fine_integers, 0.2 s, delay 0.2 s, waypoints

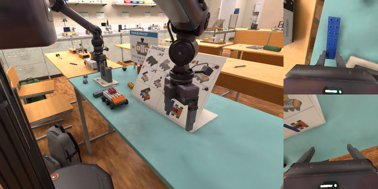R 458 -302 112, 0 0 -100, 0 -100 0, 110. L 352 580 39, 0 0 -100, 47 -88 -1, 31. Base. Camera 190 -657 402, 34 83 -44, 92 -39 -2
45773,-30229,11185,-31413,3,52,11000,35210,58018,3949,-30443,-7551,37,3093,0,0,0

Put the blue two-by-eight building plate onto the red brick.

45726,-30310,11198,-31402,8,25,11000,37067,52865,11921,-30492,-7582,28,32,-30,-7,7
